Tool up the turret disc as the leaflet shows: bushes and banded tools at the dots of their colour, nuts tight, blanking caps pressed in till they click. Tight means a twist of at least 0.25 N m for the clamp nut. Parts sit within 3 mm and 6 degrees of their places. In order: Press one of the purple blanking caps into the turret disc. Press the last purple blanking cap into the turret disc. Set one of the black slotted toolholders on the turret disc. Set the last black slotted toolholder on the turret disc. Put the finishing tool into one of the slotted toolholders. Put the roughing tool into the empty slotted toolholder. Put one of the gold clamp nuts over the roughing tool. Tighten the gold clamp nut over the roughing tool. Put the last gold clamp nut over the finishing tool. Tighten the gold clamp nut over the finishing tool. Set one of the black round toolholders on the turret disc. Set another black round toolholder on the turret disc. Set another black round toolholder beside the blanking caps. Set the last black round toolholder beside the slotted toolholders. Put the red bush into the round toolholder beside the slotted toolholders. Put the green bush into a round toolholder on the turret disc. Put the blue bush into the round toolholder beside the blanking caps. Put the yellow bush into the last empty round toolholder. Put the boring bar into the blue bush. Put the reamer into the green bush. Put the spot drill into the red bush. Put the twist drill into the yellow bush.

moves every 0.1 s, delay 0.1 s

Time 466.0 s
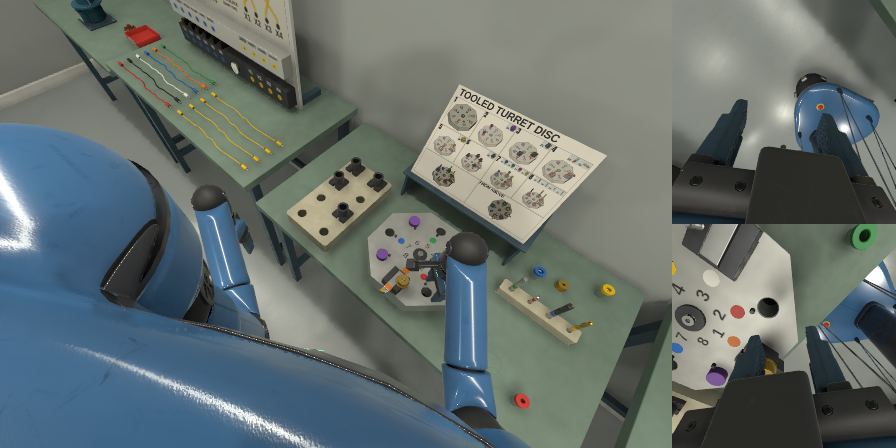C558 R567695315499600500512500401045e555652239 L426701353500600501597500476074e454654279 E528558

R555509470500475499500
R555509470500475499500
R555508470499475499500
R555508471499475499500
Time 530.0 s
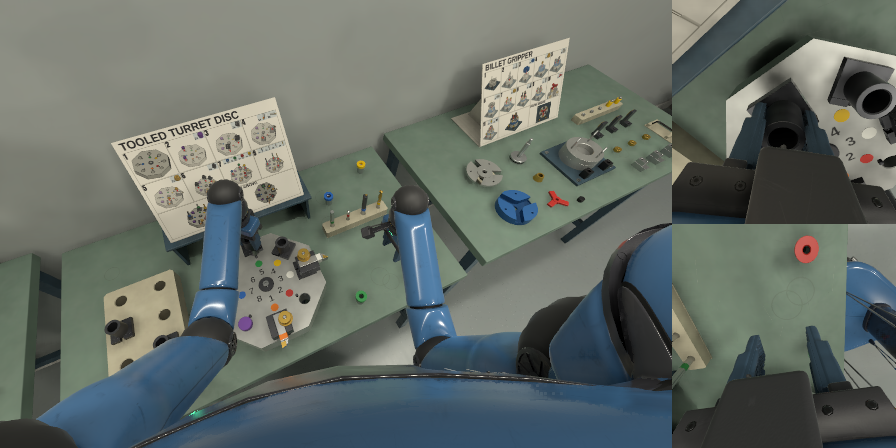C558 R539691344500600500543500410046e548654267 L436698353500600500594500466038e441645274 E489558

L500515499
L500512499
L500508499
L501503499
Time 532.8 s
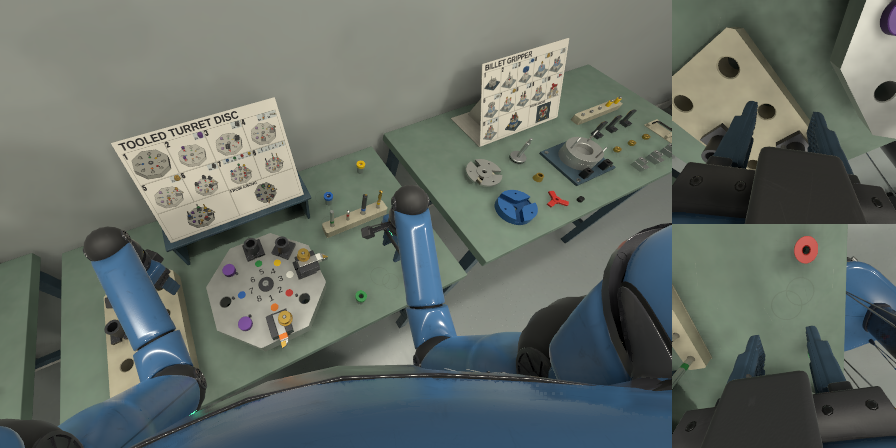C558 R539691344500600500543500410046e548654267 L383694317501600500594499466055e429651255 E489558

L449511466
L450511466
L453510467
L462508474
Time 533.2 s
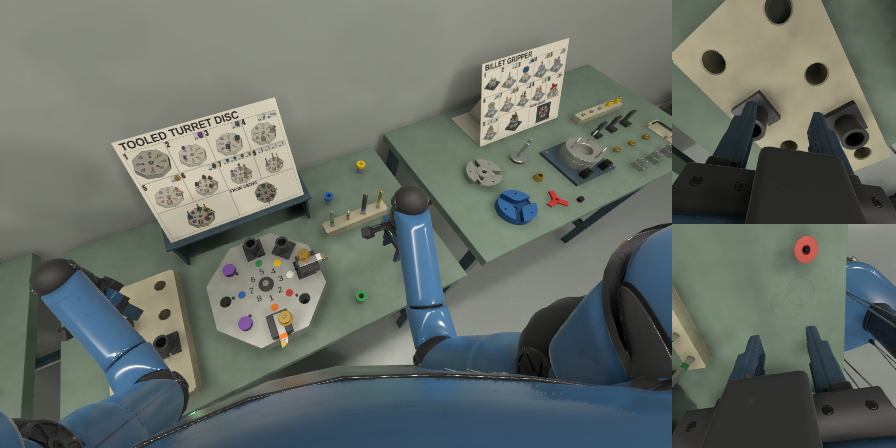C558 R539691344500600500543500410046e548654267 L361699302501600500594499466058e423650252 E489558

L473506482
L486503491
hold
hold
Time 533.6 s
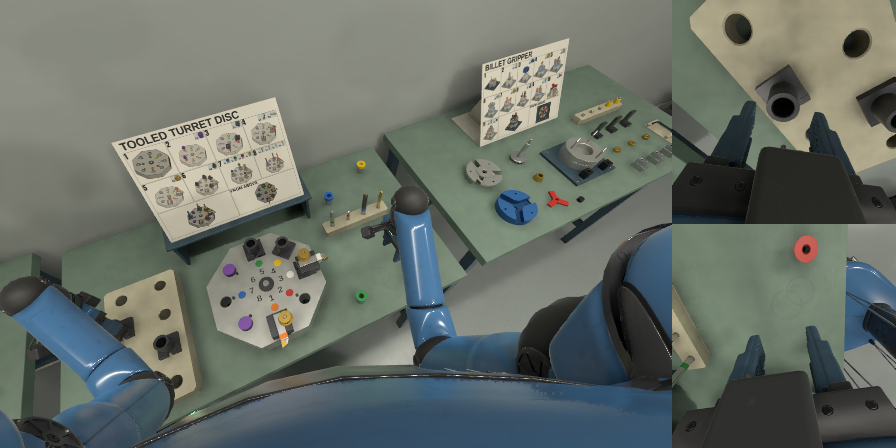C558 R539691344500600500543500410046e548654267 L351701296500600500594500466058e417649252 E489558

hold
hold
hold
L499500500
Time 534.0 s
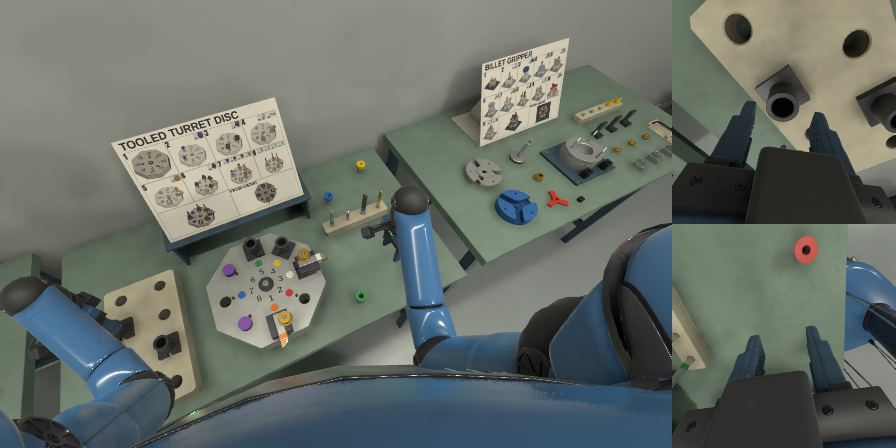C558 R539691344500600500543500410046e548654267 L351701296500600500594500466058e417649251 E489558

L499500501
hold
hold
hold
L500509499
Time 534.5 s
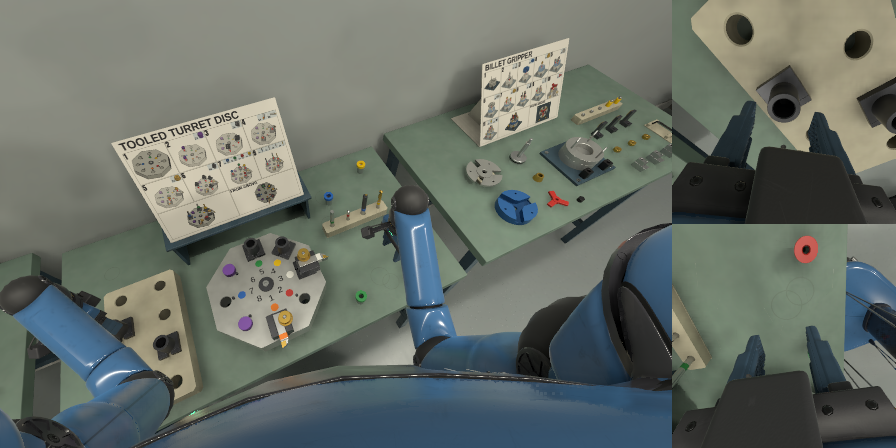C558 R539691344500600500543500410046e548654267 L351701296500600500594500466058e417649252 E489558

L500519499
L501524500
L500525500
L500521500
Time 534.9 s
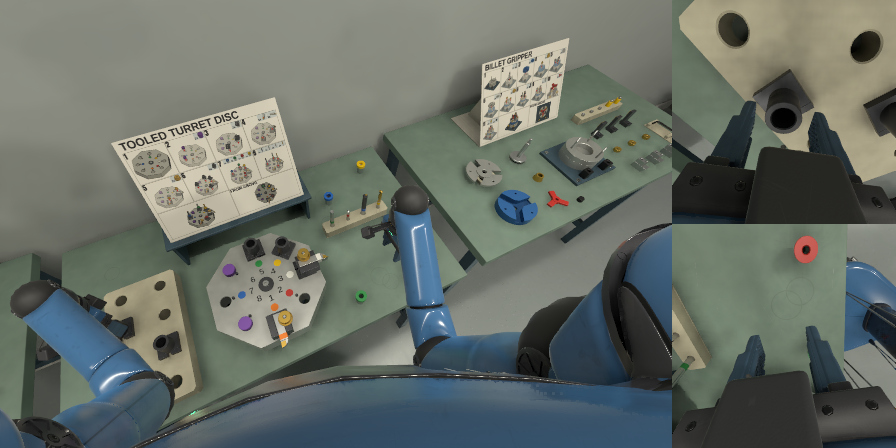C558 R539691344500600500543500410046e548654267 L351708296500600500594500466058e417649252 E489558

L500514500
L500506500
hold
hold
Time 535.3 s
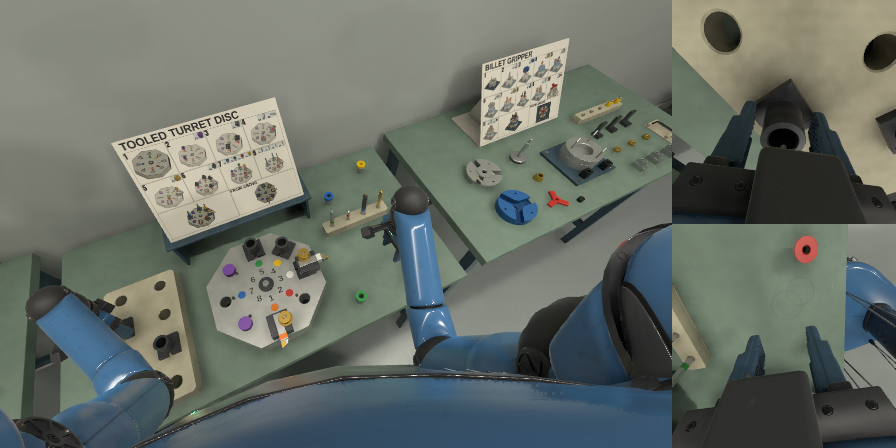C558 R539691344500600500543500410046e548654267 L351715296500600500594500466058e417649252 E489558

L501500499500500500469
hold
L500500500
hold
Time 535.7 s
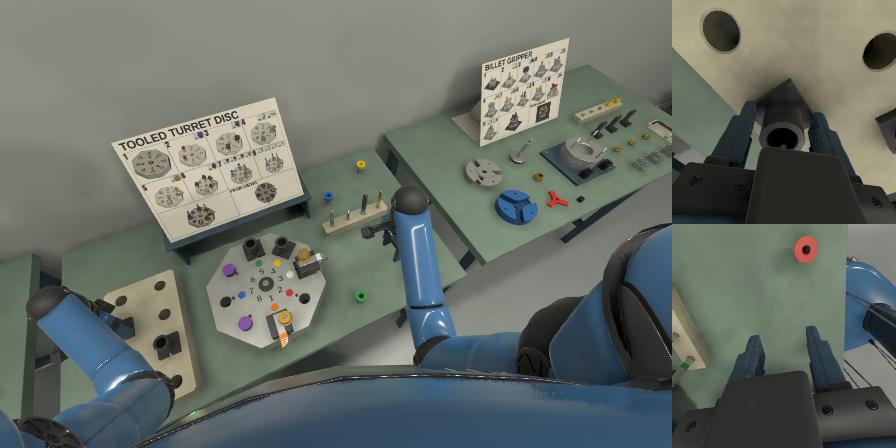C558 R539691344500600500543500410046e548654267 L351715296500600500594500466056e417649252 E489558

hold
hold
hold
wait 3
L500486500
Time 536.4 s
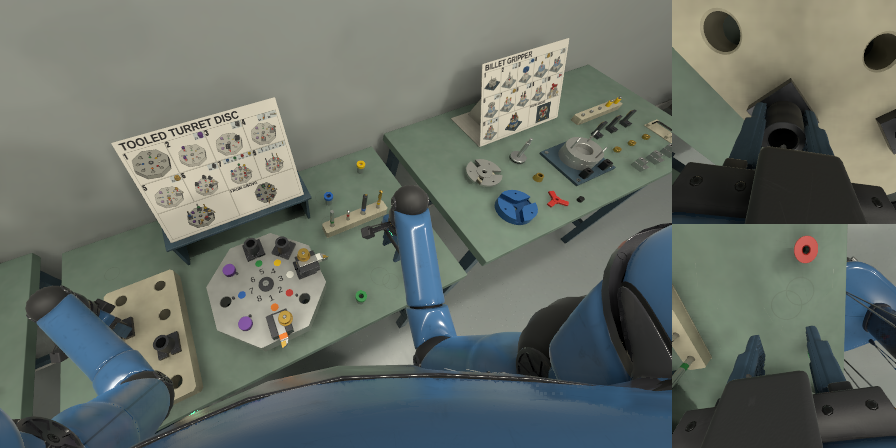C558 R539691344500600500543500410046e548654267 L351715296500600500594500466038e417649252 E489558

L500471500
L500460501
L505454501500497500500
L518456504500489500500
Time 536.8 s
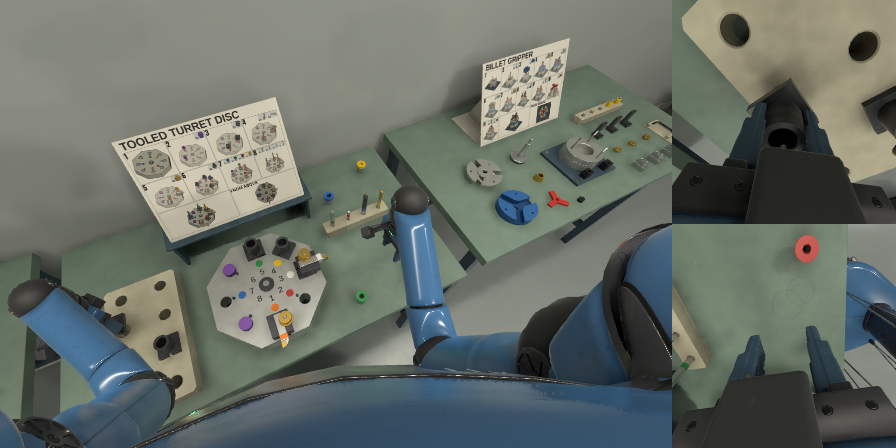C558 R539691344500600500543500410046e548654267 L352703296500600500594500467038e418649251 E489558

L532463508500480501500
L542476511500473500500
L548486513500469500500
L551494513500468500500
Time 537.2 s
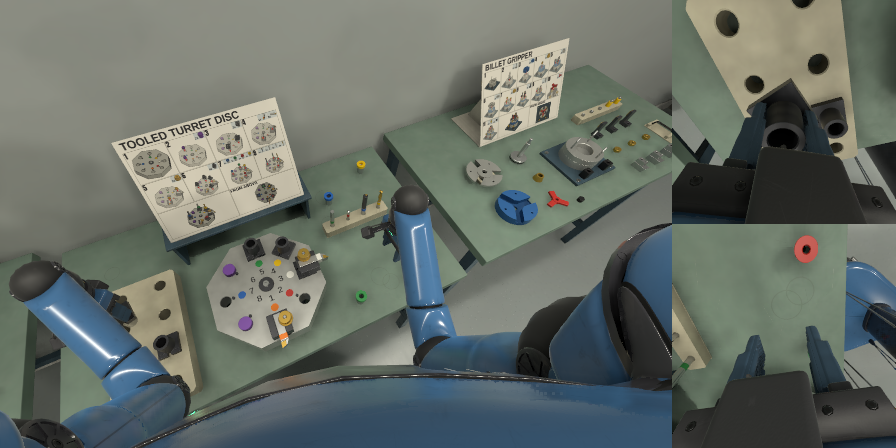C558 R539691344500600500543500410046e548654267 L364690299500600500600500494038e424651250 E489558

L551497513501468500500
L551498513502467500500
L551498513503467501500
L551498513502467500500
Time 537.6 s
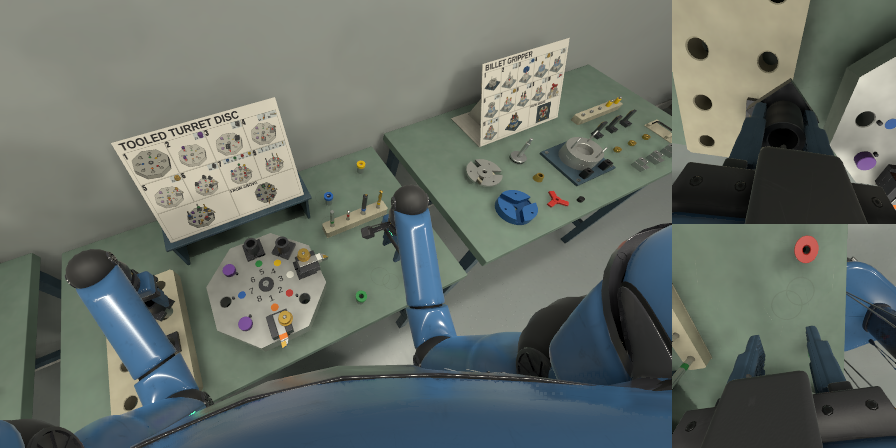C558 R539691344500600500543500410046e548654267 L389689306499600501588501548038e435653245 E489558

L551498513501467499500
L550498513501468499500
L549498512501469498500
L540498510500474498500
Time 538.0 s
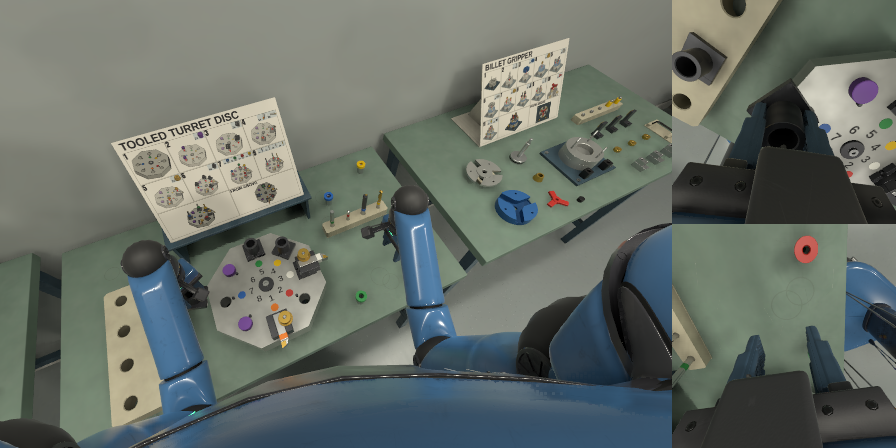C558 R539691344500600500543500410046e548654267 L411690311498600502555499584038e441654240 E489558

L529498506498482499500
L516497503499490499500
hold
hold
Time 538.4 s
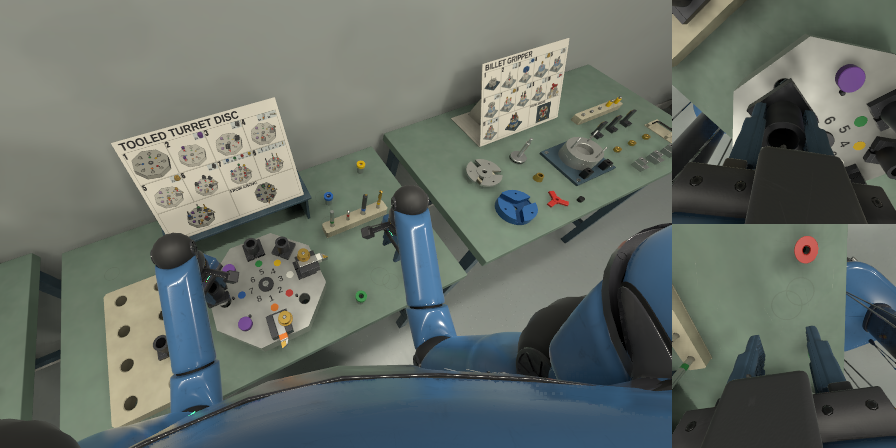C558 R539691344500600500543500410046e548654267 L421690314500600500534500594038e442654240 E489558

L500498500
L500499500
L501505501
L501512501
